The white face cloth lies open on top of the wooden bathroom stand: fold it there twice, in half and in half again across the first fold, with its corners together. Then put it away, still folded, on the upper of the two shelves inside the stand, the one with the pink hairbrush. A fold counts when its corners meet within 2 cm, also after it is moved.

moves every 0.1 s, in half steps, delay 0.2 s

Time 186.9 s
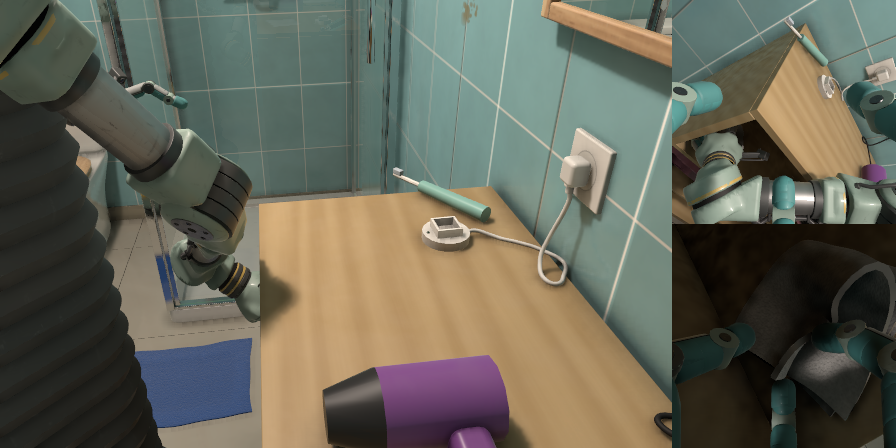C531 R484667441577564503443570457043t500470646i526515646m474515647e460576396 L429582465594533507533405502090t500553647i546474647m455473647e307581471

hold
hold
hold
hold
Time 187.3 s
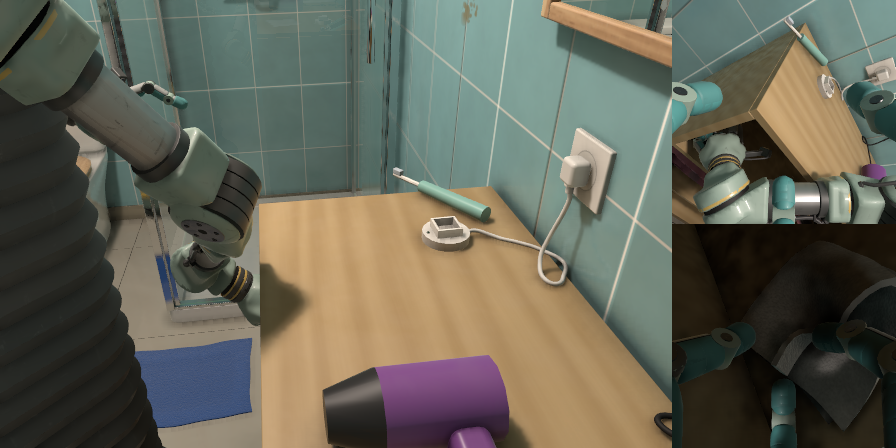C531 R485667441576564507446570454043t500470647i526515646m474515647e461576395 L430582465594533507533405502090t500553647i546474647m455473647e307581471

R495498498
R489498496503498501500
R482500495503500501500
R480502494505502502500
R477502492506504504500
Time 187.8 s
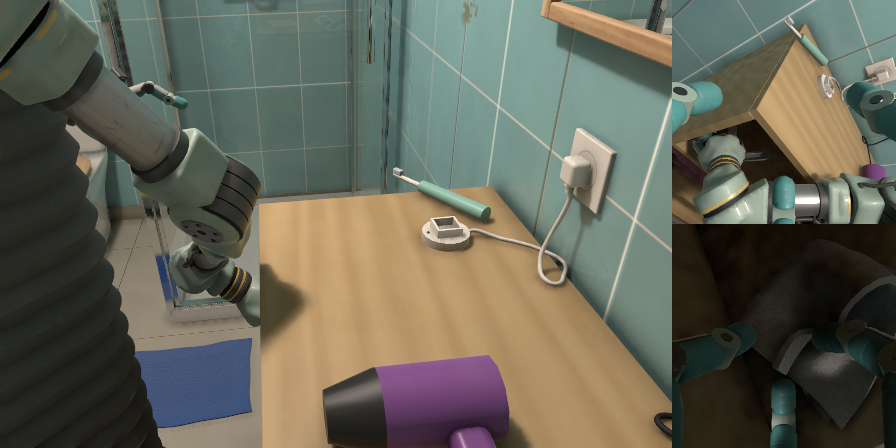C531 R483667440576564508445570454044t500470647i526515646m474515647e461576394 L430582465594533507533405502090t500553647i546474647m455473647e307581471

R474504491509506505500
R474504491509508505500
R472504490511508504500
R472502490511510504500
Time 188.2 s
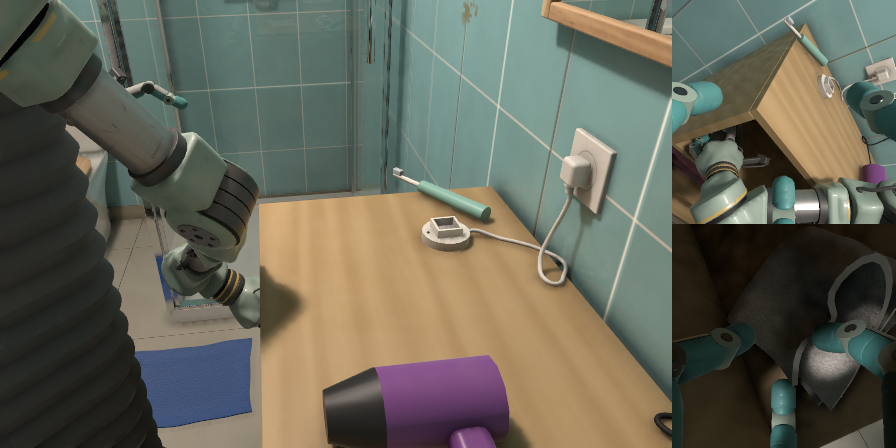C531 R480668439575566508443571459044t500470647i526515646m474515647e460577393 L430582465594533507533405502090t500553647i546474647m455473647e307581471

R472500490512512503500
R472498490513512505500
R469496489514512507500
R472494490514512507500
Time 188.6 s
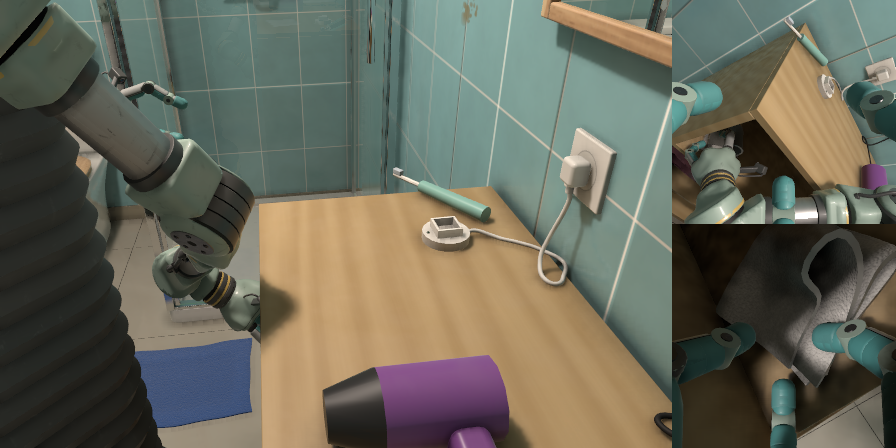C531 R476668438574567508439572466044t500470647i526515646m474515647e458579392 L430582465594533507533405502090t500553647i546474647m455473647e307581471

R478492490513514505500
R486492493510510502500
hold
hold
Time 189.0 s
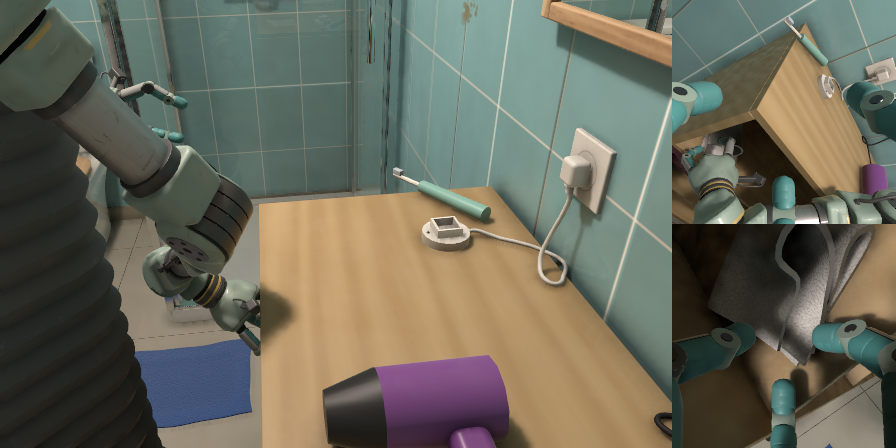C531 R472668437572568508435572475044t500470647i526515646m474515647e458580389 L430582465594533507533405502090t500553647i546474647m455473647e307581471

R498498496
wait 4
R499498498
hold
hold
R500498496503504501500t500492500i507504501m493504500
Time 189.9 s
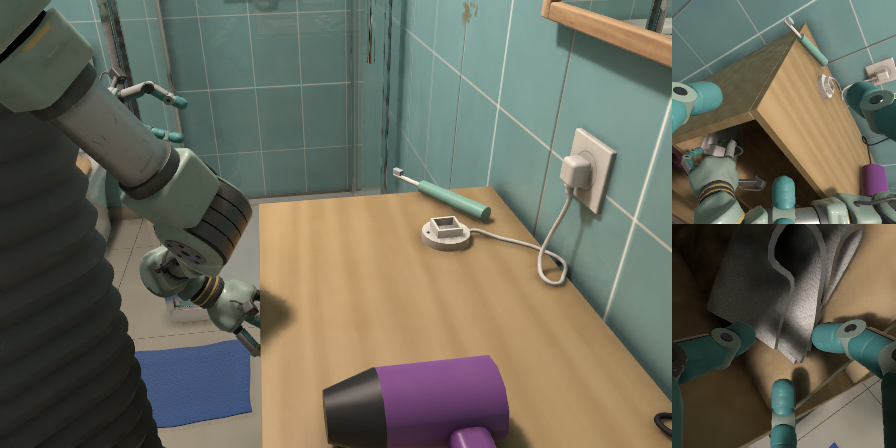C531 R471668437573568508435572477044t500470647i526515646m474515647e458580389 L430582465594533507533405502090t500553647i546474647m455473647e307581471

R502498495503508501500t500496500i503502501m497502500
R504498494504510500500t500491500i508505500m492505500
R506498493504512500500t500498500i503502500m498502500
R506498493504510500500t500493500i507504500m494504500
R506496493504510498500t500497500i503501500m497501500
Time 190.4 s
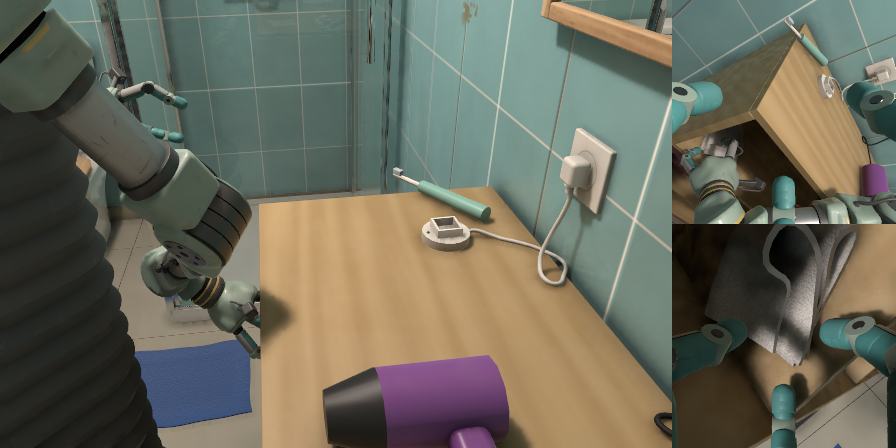C531 R472668436573569506433572481060t500462647i533519647m467519647e457580389 L430582465594533507533405502090t500553647i546474647m455473647e307581471

R506496493504510498500t500493500i506503500m494503500
R506496493504510498500t500498500i502501500m497501500
R504498494504508498500t500494500i506504500m494504500
R504498494504508498500t500497500i503502500m497502500
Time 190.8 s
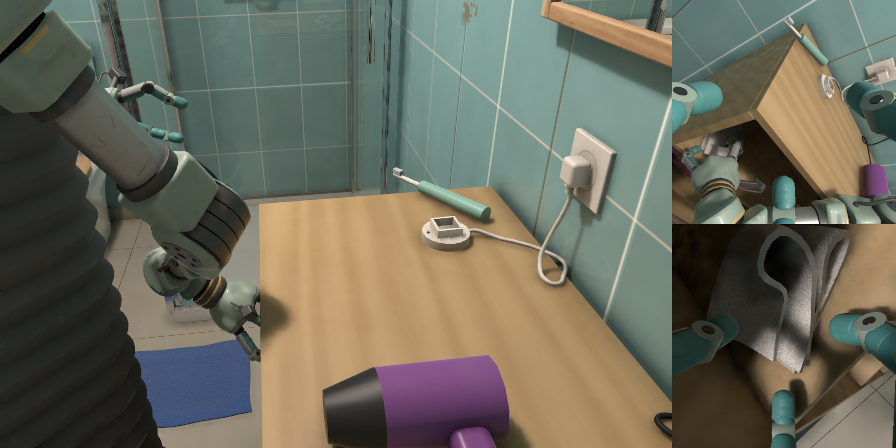C531 R473668435573568503433573486071t500456647i537521647m463521647e457581388 L430582465594533507533405502090t500553647i546474647m455473647e307581471

R504498494504506498500t500494500i506504500m494504500
R506498493504506498500t500497500i503502500m497502500
R506498493504506498500t500494499i505503499m495503499
R505498491502506499500e504496505
